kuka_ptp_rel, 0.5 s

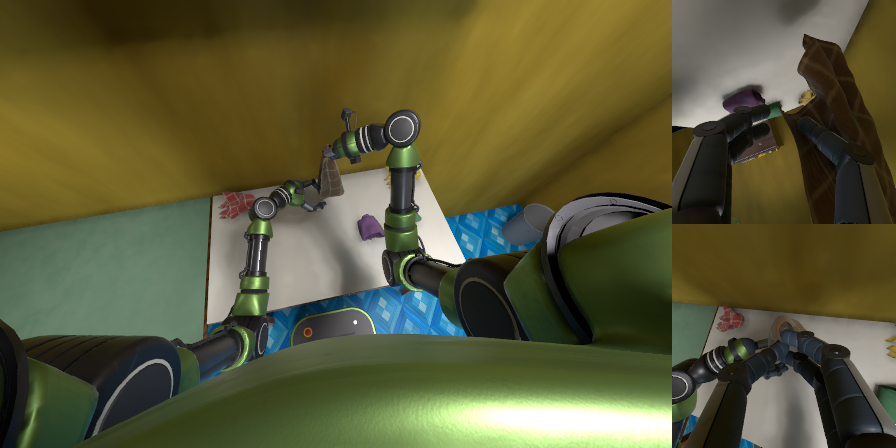R joints 2 18 126 62 -104 98, 575 -95 358, 57 32 -75, 29 -94 -18, 0, tips 0 -3 145, 12 5 147, -12 -1 146. L joints -11 3 98 59 -42 164, 564 -46 154, 12 -78 -62, 89 -20 42, 30, tips 0 24 145, 12 -23 146, -12 -23 147. Torso joints 647. Base. Head -11 63. Camera 96 -13 853, 44 -9 -89, -19 -98 0

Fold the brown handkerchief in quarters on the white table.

L: PTP_REL {A1 -0.19, A2 0.14, A3 -0.23, A4 -0.06, A5 0.21, A6 0.03}
L: GRIP(21.2)
L: SET_thumb({thumb_x 0.0, thumb_y -4.3, thumb_z 0.0})
L: SET_index({index_x 0.0, index_y 5.3, index_z -0.7})
L: SET_middle({middle_x 0.0, middle_y 5.3, middle_z -0.1})
